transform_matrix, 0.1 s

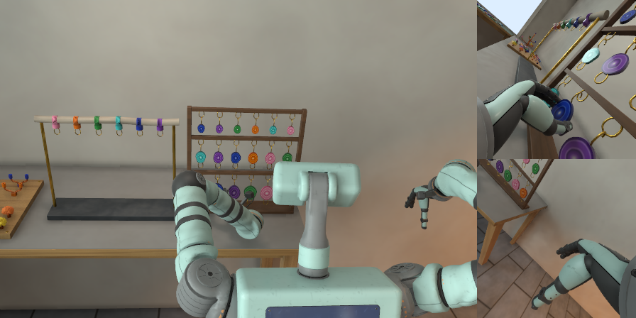R 386 -359 1024, 0 0 -100, 100 0 0, 81, tips 13 -10 103, 18 89 104, 3 90 105. L 707 177 899, 100 -1 0, -1 -100 1, 38, tips 13 -14 104, 18 -63 105, 3 -65 105. Base. Camera -585 250 1707, 88 -9 -47, -8 -100 6
right matrix: 0.001 1.000 -0.002 0.386 1.000 -0.001 0.003 -0.359 0.003 -0.002 -1.000 1.024; gripper: 0.081; thumb: 0.013 -0.010 0.103; index: 0.018 0.089 0.104; middle: 0.003 0.090 0.105
left matrix: -0.001 -0.006 1.000 0.707 0.005 -1.000 -0.006 0.177 1.000 0.005 0.001 0.899; gripper: 0.038; thumb: 0.013 -0.014 0.104; index: 0.018 -0.063 0.105; middle: 0.003 -0.065 0.105
base: 0.000 0.000 0.000

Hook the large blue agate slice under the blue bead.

left matrix: -0.001 -0.005 1.000 0.697 0.005 -1.000 -0.005 0.176 1.000 0.005 0.001 0.898; gripper: 0.023; thumb: 0.014 -0.027 0.102; index: 0.018 -0.053 0.103; middle: 0.003 -0.058 0.103
